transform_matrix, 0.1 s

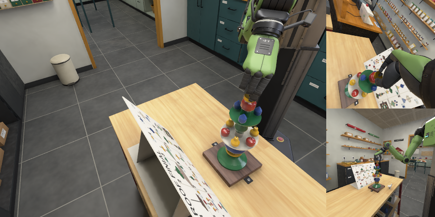R 553 -209 1093, 0 -9 -100, 100 -7 1, 12, tips 15 27 123, 16 64 123, 6 44 73, -10 40 66. Camera 975 -286 1403, -68 -28 -67, -31 95 -8
matrix: 0.069 0.998 0.001 0.553 0.994 -0.068 -0.085 -0.209 -0.085 0.006 -0.996 1.093; gripper: 0.012; thumb: 0.015 0.027 0.123; index: 0.016 0.064 0.123; middle: 0.006 0.044 0.073; ring: -0.010 0.040 0.066

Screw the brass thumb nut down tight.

matrix: 0.034 0.999 -0.002 0.553 0.994 -0.033 -0.104 -0.210 -0.104 0.002 -0.995 1.084; gripper: 0.023; thumb: 0.015 0.020 0.125; index: 0.015 0.075 0.125; middle: 0.006 0.044 0.075; ring: -0.010 0.041 0.066
